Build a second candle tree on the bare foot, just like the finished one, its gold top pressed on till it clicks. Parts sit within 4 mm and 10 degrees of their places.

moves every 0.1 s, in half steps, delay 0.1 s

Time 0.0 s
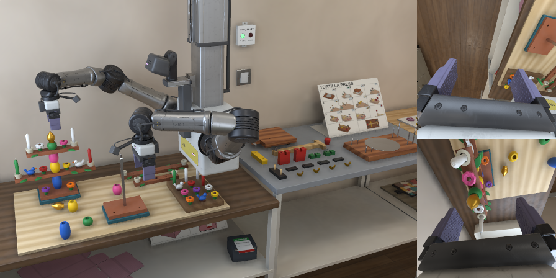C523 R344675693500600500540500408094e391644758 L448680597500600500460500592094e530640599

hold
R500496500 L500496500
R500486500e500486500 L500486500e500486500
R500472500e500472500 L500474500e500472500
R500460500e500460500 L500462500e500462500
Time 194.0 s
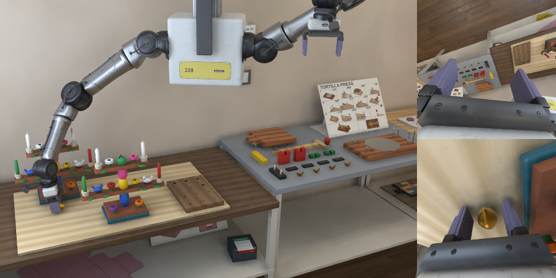C523 R343758670512599503477500597053e363652717 L592586620500600500401500511094e630546692

R500500500
hold
hold
hold
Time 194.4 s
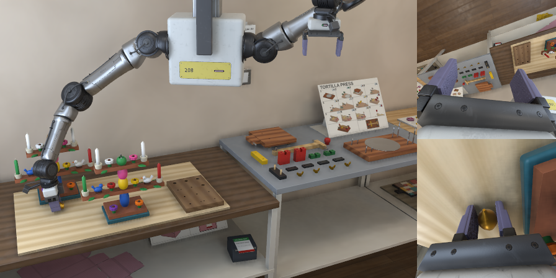C523 R343759670512599503477500597032e364652717 L592586620500600500401500511094e630546692

hold
R502484501499498502500
R504468501499496504500
R512452504498490512500
R528442507496482517500
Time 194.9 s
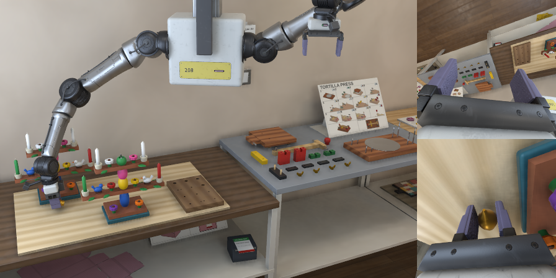C523 R344754670509600502475500597032e361649719 L592587620500600500401500511094e630546692

R545434511491470526500
R557430513486462533500
R567430513481458536500
R570430513478456536500
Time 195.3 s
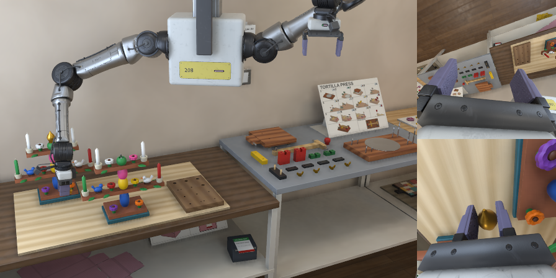C523 R354740672488599494454499589032e353633726 L592586620500600500401500511094e630546692

R572428510475456534500
R572428507472456531500
R572428507468456530500
R573428508466456529500
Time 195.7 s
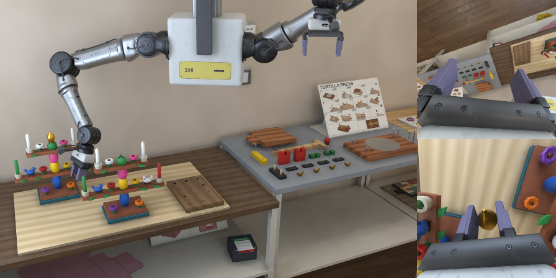C523 R369724675470590469428500569032e350623733 L592586620500600500401500511094e630546692

R573426508464456525500
R575424507463454524500
R575424507461456520500
R578424509458456517500
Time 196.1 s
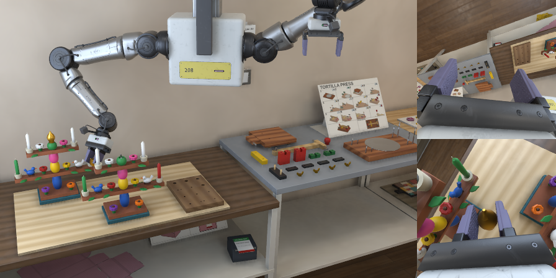C523 R385708677471572437409500542032e349618737 L592586620500600500401500511094e630546692

R578426509457456514500
R579426510457456512500
R576426511457456506500
R574430511458458504500
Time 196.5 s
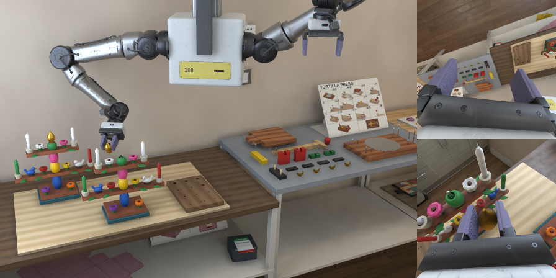C523 R402692679490547412401501512032e349616739 L592586620500600500401500511094e630546692

R561442511465466502500
R548456508474474500500
R525476505484484500500
R507494501494494501500
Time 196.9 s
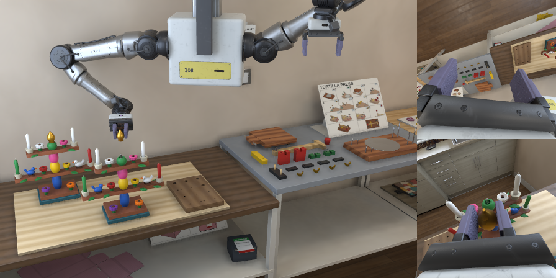C523 R414680681511526404401500489032e349615740 L592586620500600500401500511094e630546692

R500502500
hold
R500500497
R501500486
R502502468
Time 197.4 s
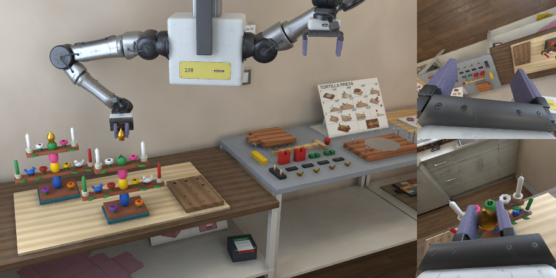C523 R414680681512525404401500487032e349615740 L592586620500600500401500511094e630546692

R505504453
R507506441
R508506437
R507506441
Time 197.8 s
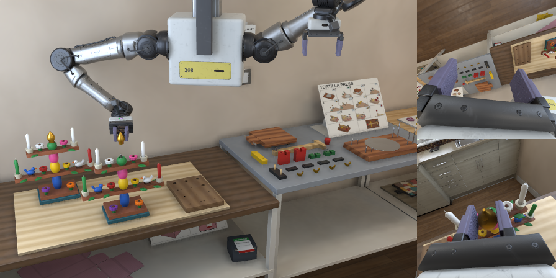C523 R415681672512525404401500488032e349619739 L592587620500600500401500511094e630546692

R505508453
R504512467
R502516481
R501518493
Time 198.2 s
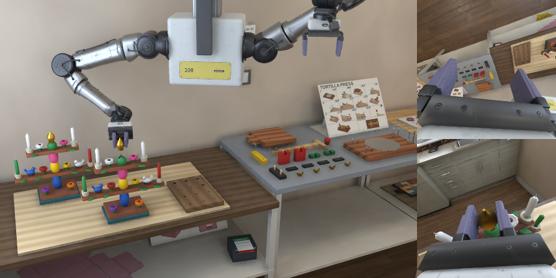C523 R416683661512525404401500488032e351625737 L592586620500600500401500511094e630546692

R498518499
R499518502e504510495
R502514501e502508494
R500512500
